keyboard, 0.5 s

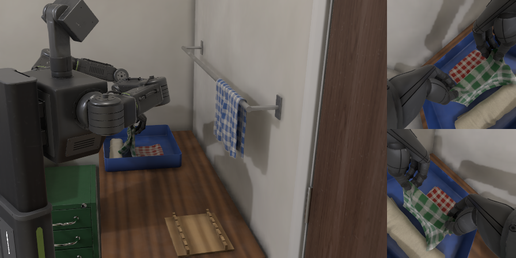R -234 650 1832, -29 95 6, 91 26 32, 1, tips 13 33 103, 18 46 105, 3 47 104, -10 43 103, -23 44 92. L -260 651 1948, -24 95 -18, -96 -26 -8, 1, tips 14 -35 103, 18 -48 105, 4 -50 105, -11 -44 102, -23 -46 92. Base. Camera 781, 1 33 94, 100 -2 0

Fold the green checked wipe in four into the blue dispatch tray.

R> d29 f27 w7 k1 j3 x1 L> d29 f27 w6 k1 j3 x1
